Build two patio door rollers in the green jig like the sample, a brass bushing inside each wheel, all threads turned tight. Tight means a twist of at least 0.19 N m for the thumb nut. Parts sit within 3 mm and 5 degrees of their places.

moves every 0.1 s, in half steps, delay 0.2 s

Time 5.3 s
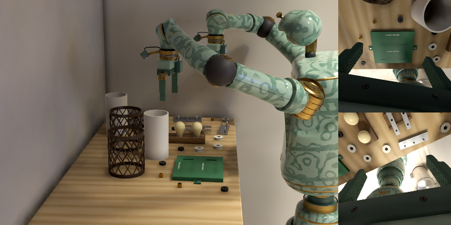C516 R544607765500600500532500595110e601563808 L496607674499600500533500595110e534573615

hold
B500502504
B501507515
R501498498 L501500498 B501514530
R499498493 B501521545
B501527557
B501532566
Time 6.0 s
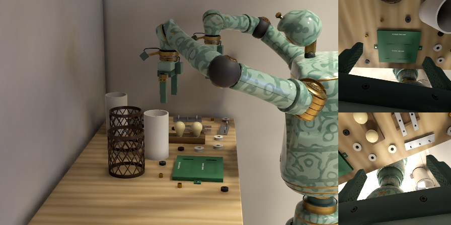C516 R536607753500600500525500597110e590563800 L496607659499600500525500597110e538573602

B501535573
B500535575
B500535574
B501533569
B501529562
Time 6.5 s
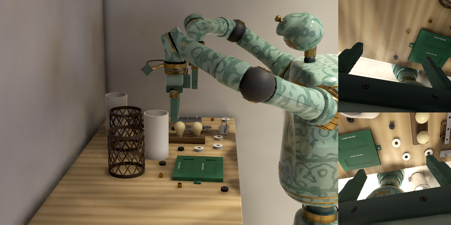C516 R519607707500600500500500600110e559563767 L504607606499600500500500600110e559573563

B501524551
B501518537
B501510522
hold
hold
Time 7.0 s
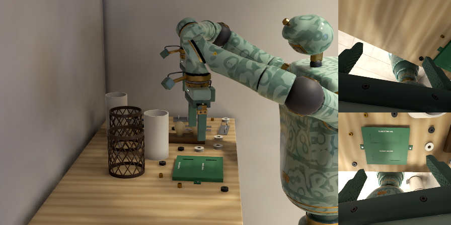C516 R514607675500600500483500598110e543563741 L517607573499600501483499599110e578573540

hold
hold
hold
R502496501 L502496501
R503486503e504486500 L503484503e507476503
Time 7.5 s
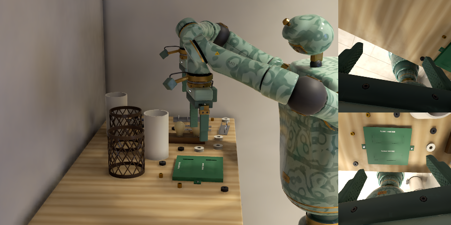C516 R514607676500600500483500599110e543563741 L516607574499600500483500599110e578573540

R504470502e510468498 L504468502e514452508
R504454500499500502500e513454495 L504452500e515438511
R504444500e516448494 L504444500e513436515
R502448501e513452495 L502450501e510444511
R500454500e510454493 L499454502e509450510
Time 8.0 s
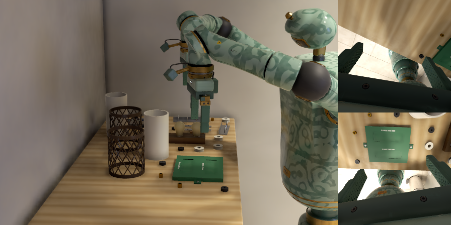C516 R515596676499600500483500599110e546555741 L517596574499600500483500599110e580561543

R500456500e510454493 L500456500e507452510
R500458500e510454493 L500458500e508454508
R500458500e509456495 L502458501e506454507
R500458500500500500500e507454494 L500458500e506452507
R500460500e507456494 L498462499e506454507
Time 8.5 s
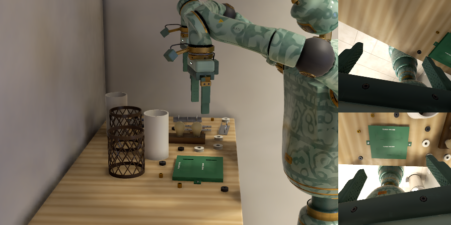C516 R514586676500600500483500599110e549543739 L517586574499600500483500599110e582548546

R500470500e503462497 L498472499e503462503
Re501478498 L500486500e501478503
R499498502
hold
R498496499500500500500
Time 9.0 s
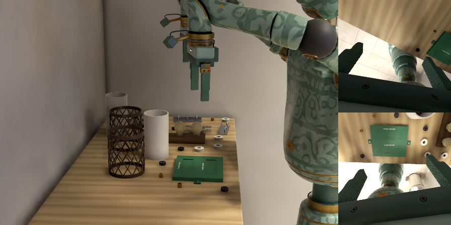C516 R514581677500600500483500599110e549535739 L516581574499600500483500599110e582541547

hold
hold
R501500503500502500500
R497508512498506499500
R489520524495512498500
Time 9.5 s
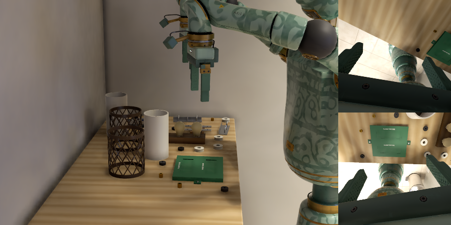C516 R514581676500600500483500599110e549535739 L516580574499600500483500599110e582541547

R485532539493520497500
R481544553491528496500
R479558567489534495500e503560567
R481572581488542493500e511574579
R486586596489550491500e525578587
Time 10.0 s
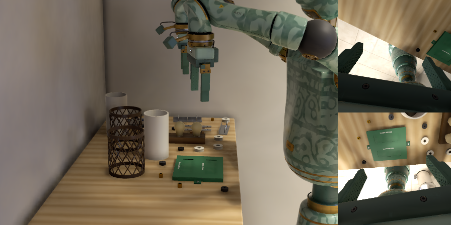C516 R509592689503600491507508599110e550544750 L516580574499600500483500599110e582541547

R494594607489556491500e539576589
R507602619491562491500e556582595
R520606627493566490500e572578593
R535606634496568489500e589568585
R550604638500570489500e605558579
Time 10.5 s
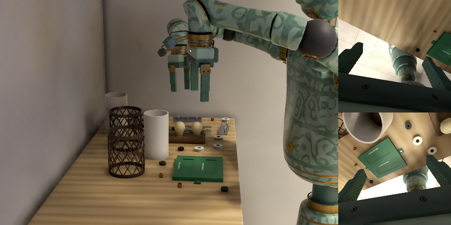C516 R509615716504598481553514583110e561565774 L516580574499600500483500599110e582541547

R566596638504572491500e616548569
R578584635507570490500
R589572631510566491500
R594558625512564492500
R593542611513558495500e613492522 Le500500500
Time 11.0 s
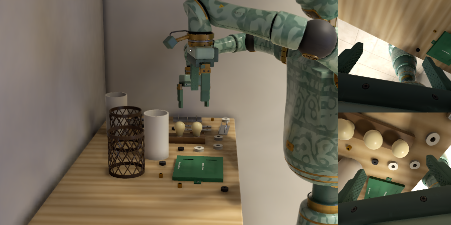C516 R529641754500599484595505530110e591576791 L516580574499600500483500599110e582541547

R591530601515552496500e600482511
R585518586515544496500e588474504
R573510572515538496500e572474499
R561504555512530497500e556478496
R544500539510520498500e539482495
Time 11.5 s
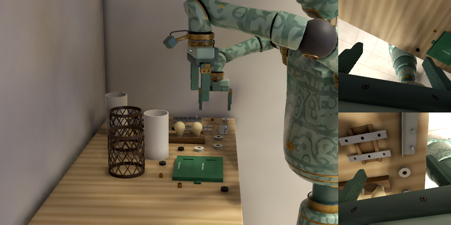C516 R548648776499600495600501491110e617572793 L517580574499600500483500599110e582541547

R529500524507512499500
R513500510503506499500 L500500500
hold
hold
R500500500
